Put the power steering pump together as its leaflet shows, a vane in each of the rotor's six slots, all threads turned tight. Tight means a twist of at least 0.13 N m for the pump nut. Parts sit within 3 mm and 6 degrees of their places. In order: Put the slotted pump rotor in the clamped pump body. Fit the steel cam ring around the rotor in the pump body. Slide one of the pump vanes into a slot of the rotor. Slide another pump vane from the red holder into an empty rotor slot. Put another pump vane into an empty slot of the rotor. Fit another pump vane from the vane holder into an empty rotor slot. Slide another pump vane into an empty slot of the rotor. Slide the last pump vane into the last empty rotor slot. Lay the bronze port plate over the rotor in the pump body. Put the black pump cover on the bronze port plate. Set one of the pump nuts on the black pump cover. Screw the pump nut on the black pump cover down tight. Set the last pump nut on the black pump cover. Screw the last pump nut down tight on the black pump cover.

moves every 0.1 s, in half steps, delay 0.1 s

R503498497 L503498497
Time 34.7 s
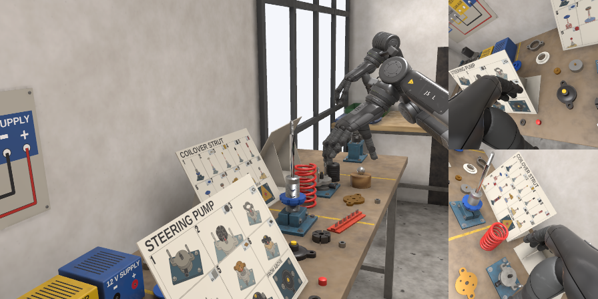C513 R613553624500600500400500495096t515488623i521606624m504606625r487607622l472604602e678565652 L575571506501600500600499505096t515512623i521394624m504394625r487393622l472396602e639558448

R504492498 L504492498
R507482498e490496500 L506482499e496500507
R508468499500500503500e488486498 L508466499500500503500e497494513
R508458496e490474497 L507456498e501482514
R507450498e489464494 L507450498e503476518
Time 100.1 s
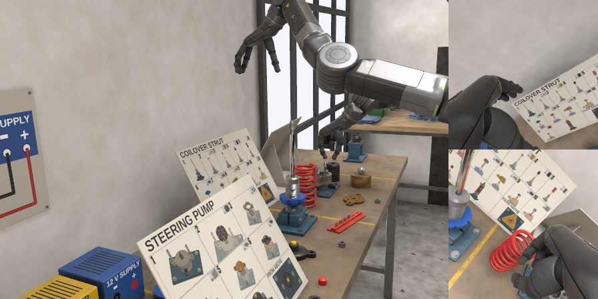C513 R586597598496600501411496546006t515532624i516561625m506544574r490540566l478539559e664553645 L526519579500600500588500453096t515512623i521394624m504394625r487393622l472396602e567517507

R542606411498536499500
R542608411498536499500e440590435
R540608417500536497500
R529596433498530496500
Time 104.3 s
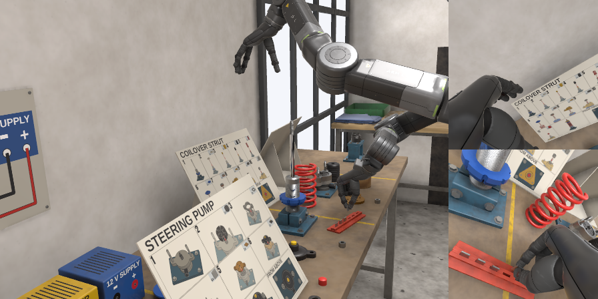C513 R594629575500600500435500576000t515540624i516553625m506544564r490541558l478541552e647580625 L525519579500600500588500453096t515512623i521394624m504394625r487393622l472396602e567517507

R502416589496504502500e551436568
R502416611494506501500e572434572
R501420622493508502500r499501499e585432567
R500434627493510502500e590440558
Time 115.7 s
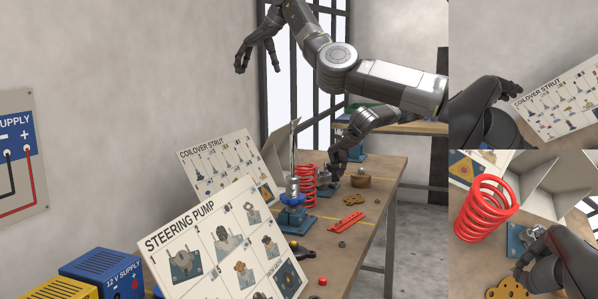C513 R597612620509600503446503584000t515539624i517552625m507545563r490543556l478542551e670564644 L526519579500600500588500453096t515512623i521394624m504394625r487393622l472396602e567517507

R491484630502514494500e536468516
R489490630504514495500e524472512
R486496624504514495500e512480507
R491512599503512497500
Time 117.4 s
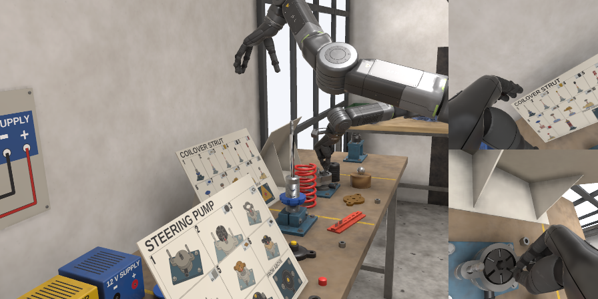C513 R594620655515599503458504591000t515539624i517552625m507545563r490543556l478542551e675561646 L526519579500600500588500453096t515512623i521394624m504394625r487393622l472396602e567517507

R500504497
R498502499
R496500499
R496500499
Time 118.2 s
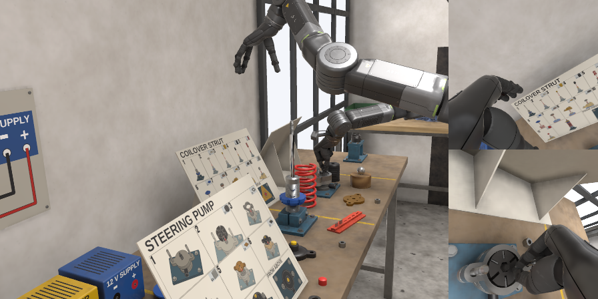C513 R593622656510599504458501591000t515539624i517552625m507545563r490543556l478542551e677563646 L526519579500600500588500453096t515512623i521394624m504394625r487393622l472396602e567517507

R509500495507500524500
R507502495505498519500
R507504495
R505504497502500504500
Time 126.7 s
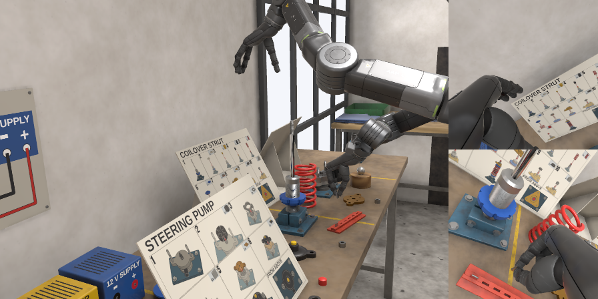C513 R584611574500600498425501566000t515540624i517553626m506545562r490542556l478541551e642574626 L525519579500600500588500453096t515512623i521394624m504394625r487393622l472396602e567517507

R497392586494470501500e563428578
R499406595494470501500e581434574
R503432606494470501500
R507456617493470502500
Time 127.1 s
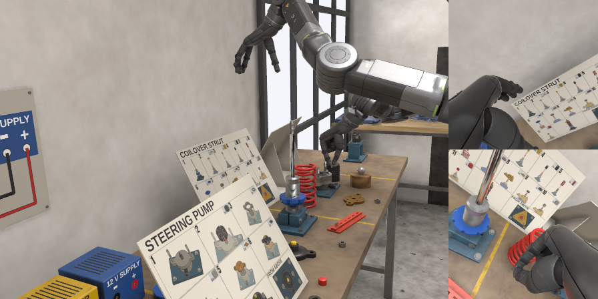C513 R583594589500600495414503551000t515540624i517553626m506545562r490543556l478541551e652563637 L526519579500600500588500453096t515512623i521394624m504394625r487393622l472396602e567517507

R509484624492472501500
R513510629493472499500
R514534628494472501500
R515550626494472501500
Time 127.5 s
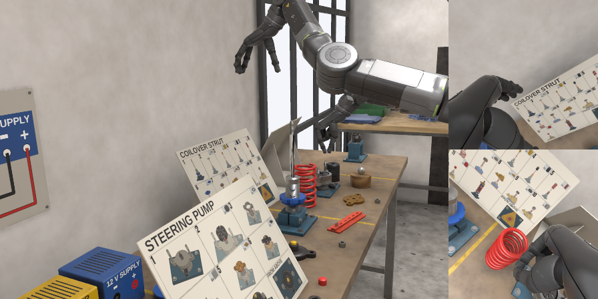C513 R585593613502599490406505534000t515540624i517553626m506545562r490543556l478541551e673558647 L526519579500600500588500453096t515512623i521394624m504394625r487393622l472396602e567517507

R515560624496472499500
R515568621497472500500
R513570607497474500500
R513570585499480502500e510512498
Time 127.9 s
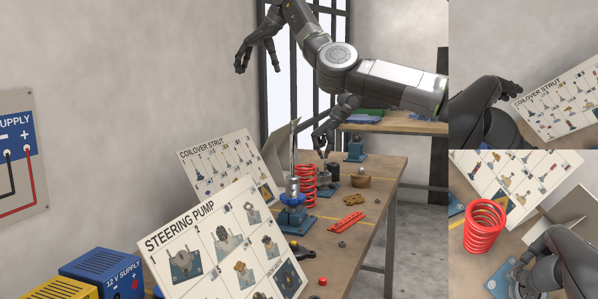C513 R587605637505599487401507516000t515540624i517553626m506545562r490543556l478541551e686558648 L526519579500600500588500453096t515512623i521394624m504394625r487393622l472396602e567517507

R508560553500486500500e503512497
R505544522e497510497
R502524504
hold
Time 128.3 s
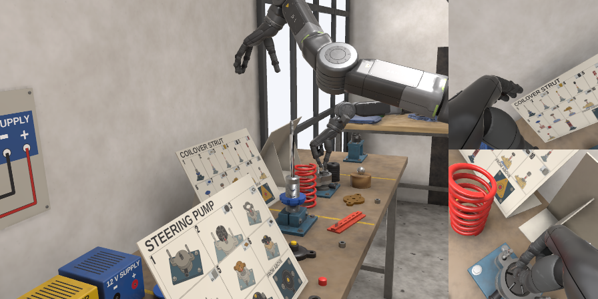C513 R589616647506599486401507507000t515540624i517553626m506545562r490543556l478541551e688560648 L526519579500600500588500453096t515512623i521394624m504394625r487393622l472396602e567517507

R503502497
hold
hold
hold
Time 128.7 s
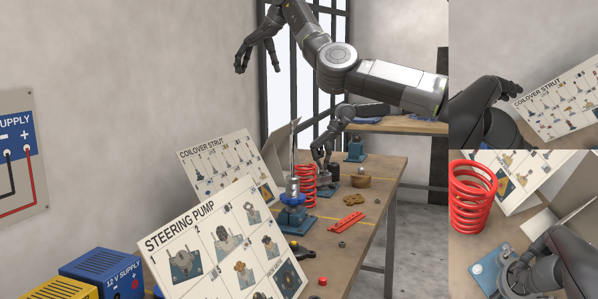C513 R589617647506599487401507508000t515540624i517553626m506545562r490543556l478541551e688561647 L526519579500600500588500453096t515512623i521394624m504394625r487393622l472396602e567517507

R500496497
R498494496
hold
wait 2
R503506497
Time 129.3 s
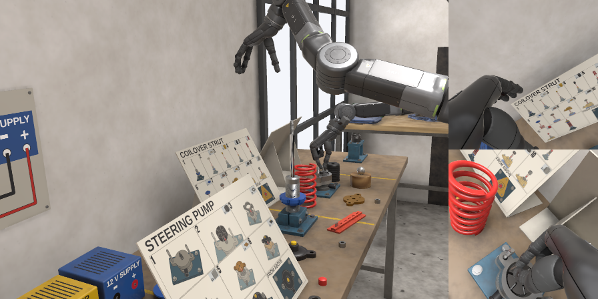C513 R589616647506599487401507508000t515540624i517553626m506545562r490543556l478541551e687561647 L526519579500600500588500453096t515512623i521394624m504394625r487393622l472396602e567517507

R503514497
R504520498
R501516498
R501512498
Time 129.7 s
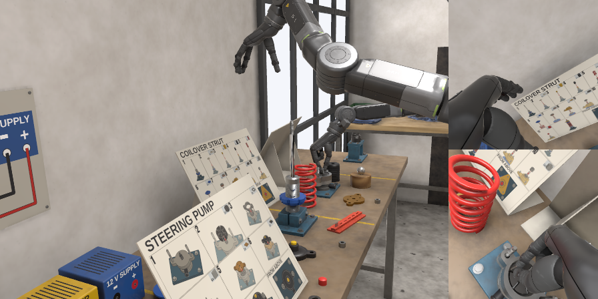C513 R589619647506599487401507508000t515540624i517553626m506545562r490543556l478541551e687562647 L526519579500600500588500453096t515512623i521394624m504394625r487393622l472396602e567517507

R501508498
R501504498
R498502499
R497500500
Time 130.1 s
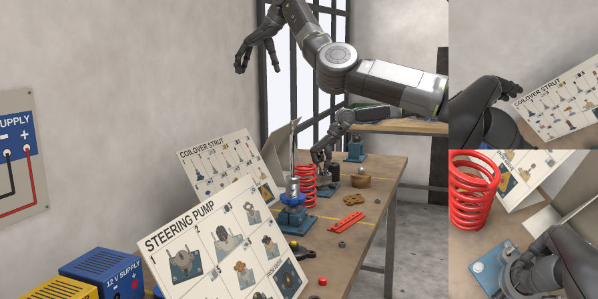C513 R589621647506599487401507508000t516540624i517553626m506545562r490543556l478541551e687562647 L526519579500600500588500453096t515512623i521394624m504394625r487393622l472396602e567517507

R496500502
R499500502502500504500
R500500497506500508500
R505498494514500514500
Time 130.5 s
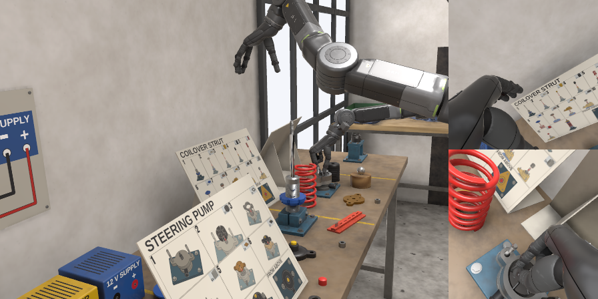C513 R588622648504599487400505508000t516540624i517553626m506545562r490543556l478541551e687563647 L526519579500600500588500453096t515512623i521394624m504394625r487393622l472396602e567517507

R508498491517500517500
R509500492517502517500
R506500492514502514500
R505502494508500509500
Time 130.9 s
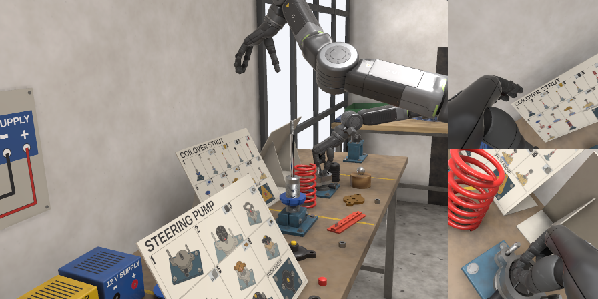C513 R589622647494600498401494508000t516540624i517553626m506545562r490543556l478541551e692562647 L526519579500600500588500453096t515512623i521394624m504394625r487393622l472396602e567517507

R501502496
R501502498
hold
hold
Rt501505498i500494498
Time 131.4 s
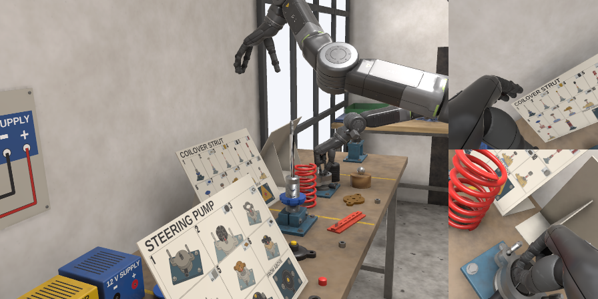C513 R589623647491600500401491508000t516540624i517553626m506545562r490543556l478541551e694563647 L526519579500600500588500453096t515512623i521394624m504394625r487393622l472396602e567517507

Rt500499500i500499500
Ri500501500
Rt500498500i501501499
Rt500497500i500502499
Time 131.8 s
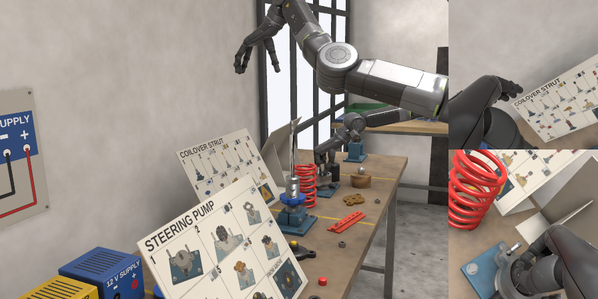C513 R589623647491600500401491508000t516539624i517555626m506545562r490543556l478541551e694563647 L526519579500600500588500453096t515512623i521394624m504394625r487393622l472396602e567517507

Rt500496500i500502499
Rt500492501i499507500m500499504r500498504l500500502
Rt500490501i499506500l500499503
Rt499489501m500499508r500498507l501498506
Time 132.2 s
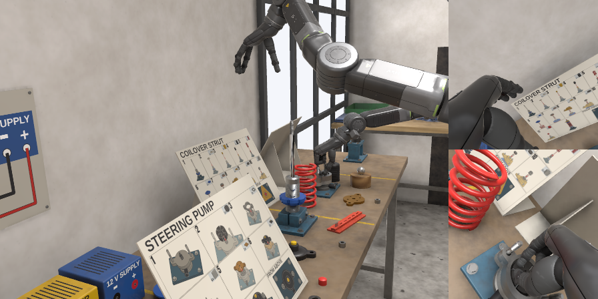C513 R589623647491600500401491508002t516536623i516560625m506544565r490541558l478541553e694563647 L526519579500600500588500453096t515512623i521394624m504394625r487393622l472396602e567517507

Rt499491501i499501500m500500505
R501492498t499493501m500500504r500500503l500500503
R501480498m500500502r500500502l500500502
R499458494t500494501m500500502r500500502l500500502
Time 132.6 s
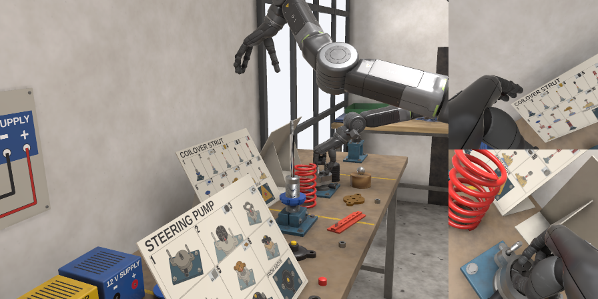C513 R589622647492600500401492508008t515529624i516562625m506544571r490541563l478540557e694563647 L526519579500600500588500453096t515512623i521394624m504394625r487393622l472396602e567517507

R496436489500502500500t500502500m500500502r500500502
R489420475500504500500t500506499i500497499m500500502
R479408459500508500500t500504500i500500501m500500502r500500501
R470400442501512498500t500503500i500499500e464482506
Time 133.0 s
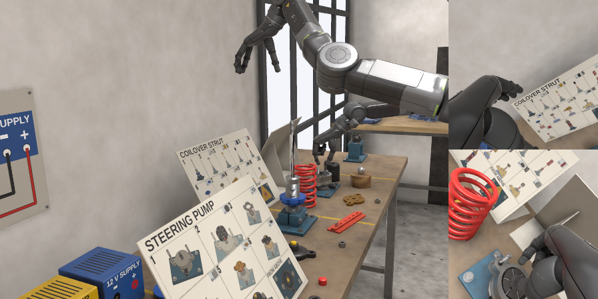C513 R588610645492600500401492510007t515530624i516560625m506544573r490541565l478539559e694560647 L526519579500600500588500453096t515512623i521394624m504394625r487393622l472396602e567517507

R463396428500514497500t501505499i501495499m500500499r500500499l501500499e444482506
R460402420501516496500t500501500i500499500m500500501r500500501l500500501
R459418414500516497500i500502500
R460440407500518497500i499504501
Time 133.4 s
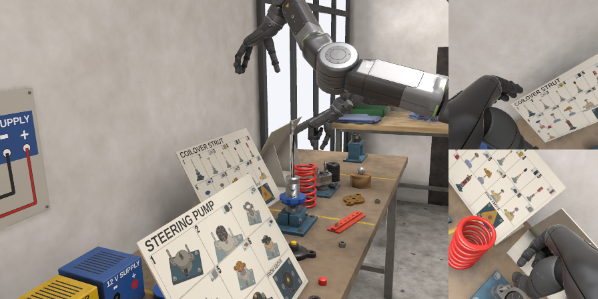C513 R581592631493600501402493519003t515533624i516558625m506544574r490541566l479539559e685557648 L526519579500600500588500453096t515512623i521394624m504394625r487393622l472396602e567517507

R462464401500520497500
R465492394499520494500
R472518389498522496500
R481542388500524497500e412526462
